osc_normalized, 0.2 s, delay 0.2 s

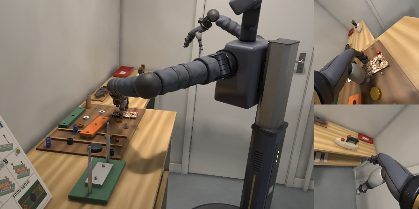R 539 -325 279, 0 0 -100, 100 1 0, 96, tips 15 -12 123, 21 106 124, 4 106 125, -13 107 122, -28 104 102. L 488 314 31, 14 -15 -98, -53 82 -21, 44, tips 15 -15 124, 24 -74 125, 6 -75 125, -10 -41 65, -21 -39 59. Base. Camera -587 1397 621, 59 -74 -33, -77 -64 6

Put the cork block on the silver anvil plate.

[0.000, 0.000, 0.000, 0.000, 0.000, 0.000, -1.00, 0.000, 0.000, 0.000, 0.000, 0.000, 0.000, 0.000, 0.000, 0.000, 0.000, 0.000, 0.000, 0.000, 0.000, 0.000, -0.014, 0.009, 0.109, 0.004, 0.004, 0.013, 0.42, -0.005, -0.006, -0.002, 0.001, 0.013, -0.007, 0.003, 0.009, -0.003, 0.000, 0.000, -0.009, -0.001, -0.007, -0.004, 0.000, 0.000, 0.000]
